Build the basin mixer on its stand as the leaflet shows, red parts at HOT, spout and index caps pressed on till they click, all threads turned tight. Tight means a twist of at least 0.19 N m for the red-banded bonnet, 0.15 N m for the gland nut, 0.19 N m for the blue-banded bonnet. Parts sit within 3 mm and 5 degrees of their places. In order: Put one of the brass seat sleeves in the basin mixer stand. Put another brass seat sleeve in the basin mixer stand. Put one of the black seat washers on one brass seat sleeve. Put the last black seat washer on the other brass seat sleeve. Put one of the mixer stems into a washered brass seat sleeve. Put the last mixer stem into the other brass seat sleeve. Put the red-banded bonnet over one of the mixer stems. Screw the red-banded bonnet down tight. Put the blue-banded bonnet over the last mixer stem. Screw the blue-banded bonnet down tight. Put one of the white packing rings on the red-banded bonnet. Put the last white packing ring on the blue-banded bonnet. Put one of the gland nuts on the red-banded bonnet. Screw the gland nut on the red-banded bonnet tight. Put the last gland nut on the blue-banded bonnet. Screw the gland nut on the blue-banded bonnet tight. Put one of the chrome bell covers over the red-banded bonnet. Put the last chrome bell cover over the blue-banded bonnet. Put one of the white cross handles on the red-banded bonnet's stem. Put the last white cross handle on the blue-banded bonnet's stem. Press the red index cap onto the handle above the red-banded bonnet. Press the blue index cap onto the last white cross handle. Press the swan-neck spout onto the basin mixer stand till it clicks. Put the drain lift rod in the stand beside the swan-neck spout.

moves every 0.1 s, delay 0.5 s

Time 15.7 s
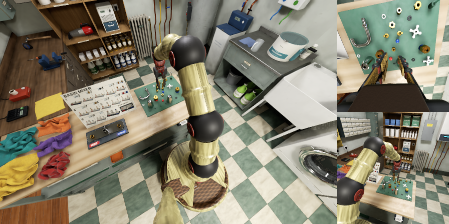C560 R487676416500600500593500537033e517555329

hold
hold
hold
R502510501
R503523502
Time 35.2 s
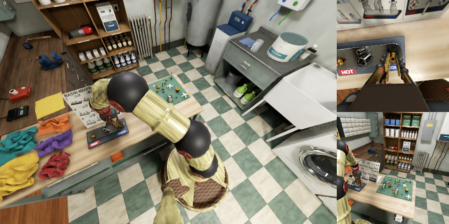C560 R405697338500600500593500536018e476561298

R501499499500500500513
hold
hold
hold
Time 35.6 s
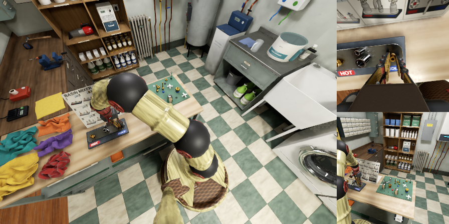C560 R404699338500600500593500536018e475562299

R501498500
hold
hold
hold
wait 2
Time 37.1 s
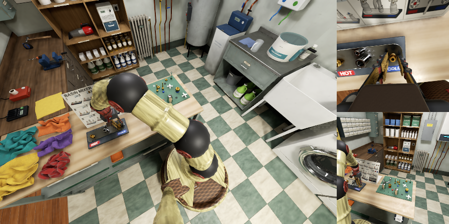C560 R405699338500600500593500536031e475562299

R527472515
R540476525
R550482531500500500503
R554488533
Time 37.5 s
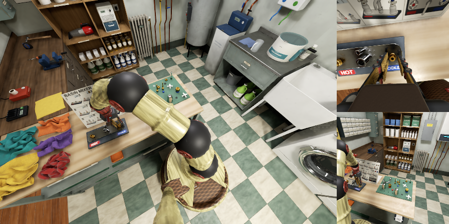C560 R405695338500600500593500536031e476561298

R555492534500500499500
R555495534
R555497535500500499503
R556499534
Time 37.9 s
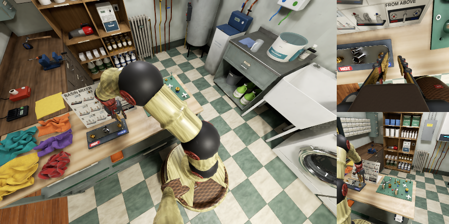C560 R418685347499600500593501536031e486553299

R557500534
R557501534
R556501535
R555502535
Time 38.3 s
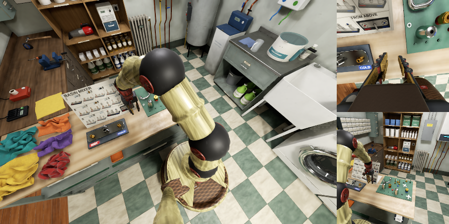C560 R441682361499600500593501536034e499548303

R556503535
R556503535
R556502535
R556502535
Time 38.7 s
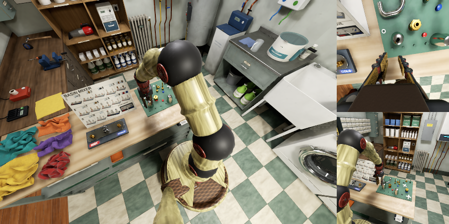C560 R465683376499600499593501536034e509547308

R556502535
R553503532
R548502530
R536501522
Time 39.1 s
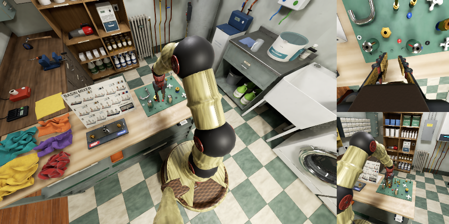C560 R489684391499600499593501536034e518548315

R523499513
R510498506
Re498501510
hold
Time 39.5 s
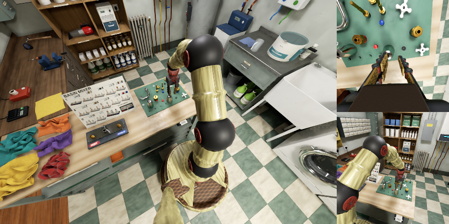C560 R512686405499600499593501536034e527552323

R499499499500500500500
R500499499
hold
hold
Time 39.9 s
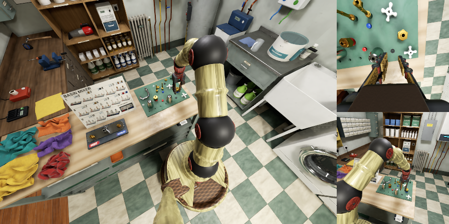C560 R520686411499600500593501536034e531554327

hold
R499498499
hold
hold
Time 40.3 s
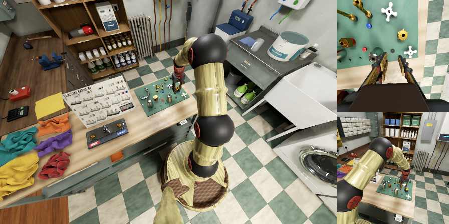C560 R520686411500600500593500536034e531553328

hold
R500507499
R500517499
R500529499
R500535499
R500534498
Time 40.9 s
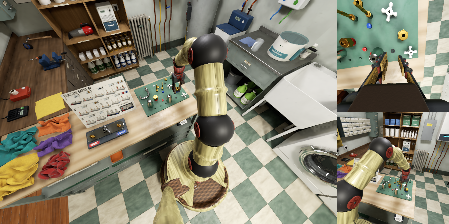C560 R520686411500600500593500536034e531553328

R500527498
R501518498
R501510499
R500504499
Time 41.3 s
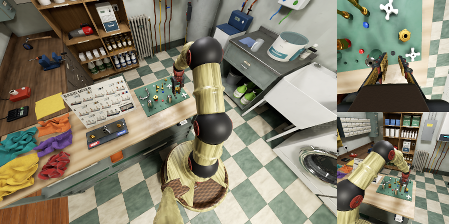C560 R520696411500600500593500536034e530557332

hold
hold
R500499499500500500476
hold
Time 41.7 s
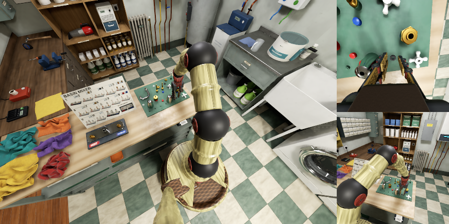C560 R520707411500600500593500536034e530563337

hold
hold
hold
hold
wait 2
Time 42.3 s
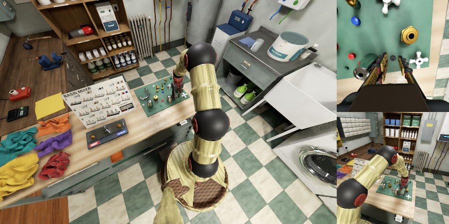C560 R520708411500600500593500536034e530564338

hold
hold
hold
hold
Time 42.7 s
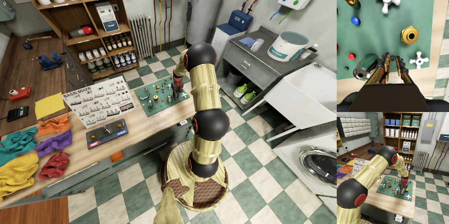C560 R520708411500600500593500536018e530564338

R500486499
R500473499
R499461498
R496457495
R485459491
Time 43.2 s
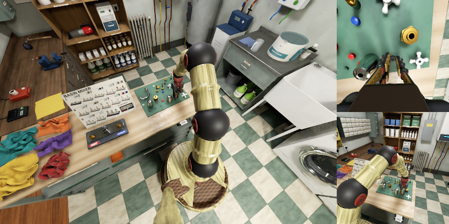C560 R520708411500600500593500536017e530564338

R473467484
R460476476
R451481471
R448487468
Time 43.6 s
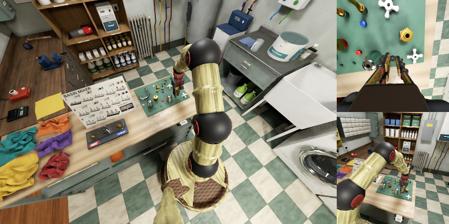C560 R520696410500600500593500536017e530559333

R447492467
R447495466
R447497467
R448500467
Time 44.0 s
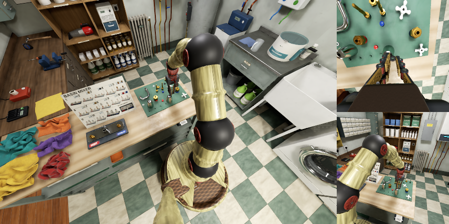C560 R506683403500600500593500536017e526551323

R448501467
R447501468500500501500
R447501468
R448502467
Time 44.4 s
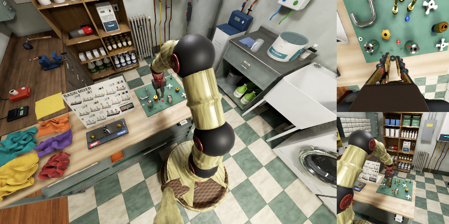C560 R483680389501600500593499536017e518547314

R448504467
R448504468
R447504468
R447504467
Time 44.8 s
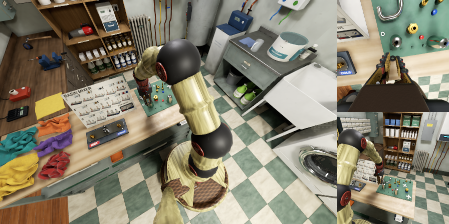C560 R456681374501600501593499536017e506547308

R447505467
R448505468
R448504468
R447504468
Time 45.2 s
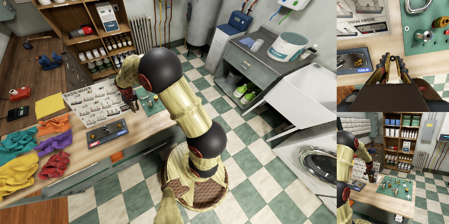C560 R436683361501600501593499536017e498549305

R447505468
R447505468
R447504468
R448503467
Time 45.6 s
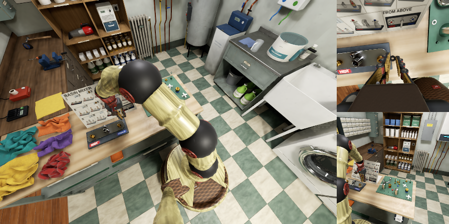C560 R413685348501600500593499536017e485554301

R448502468
R451502470
R456501473500500501500
R468500480
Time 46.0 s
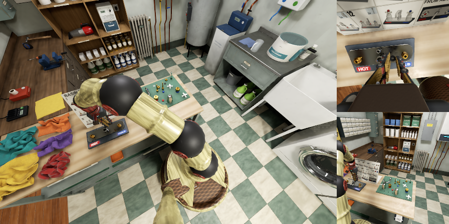C560 R389688334501600500593499536017e472562296

R481499487
R492498495
hold
hold
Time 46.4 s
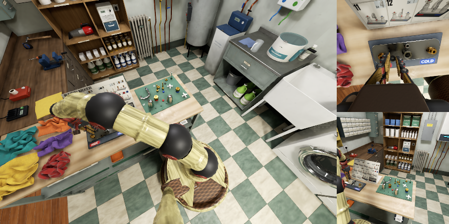C560 R367689320501600500593499536017e458572291

hold
hold
R502498499
hold
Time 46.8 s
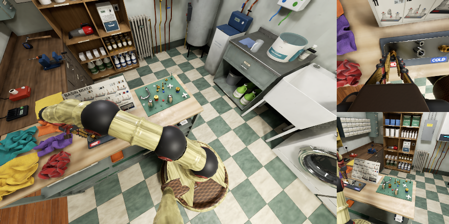C560 R359690316500600500593500536017e453578289

hold
hold
R502505500
R502511500
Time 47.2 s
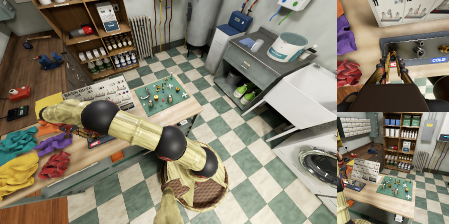C560 R359690316500600500593500536017e453578289

R502513500
R502510499
R502506499
R502503499
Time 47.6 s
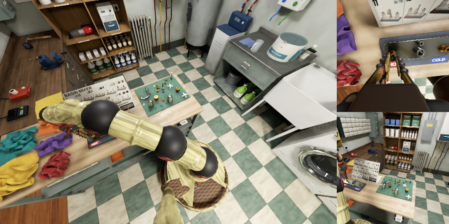C560 R359690316500600500593500536017e453578289

hold
hold
R502500499500500500514
R502499499
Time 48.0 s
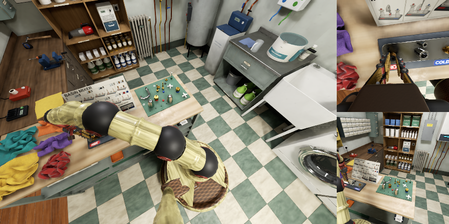C560 R360696316500600500593500536017e452581289

hold
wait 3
R501497500
hold
hold
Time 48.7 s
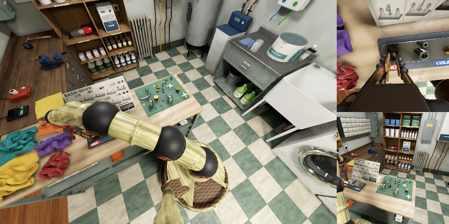C560 R359696316500600500593500536017e451581289

hold
hold
hold
R502497499
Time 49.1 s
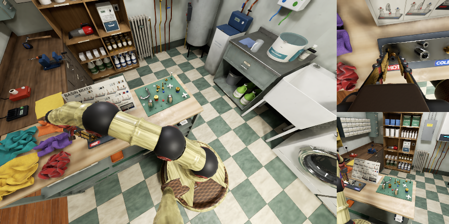C560 R360696316500600500593500536031e451581289

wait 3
R503489500
R506479502
R518474511
R534477520
R545479530
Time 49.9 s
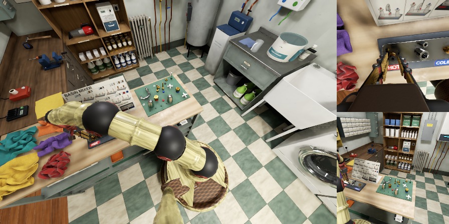C560 R360696316500600500593500536031e451581289

R550482535
R551485538
R551488539500500499503
R551490540
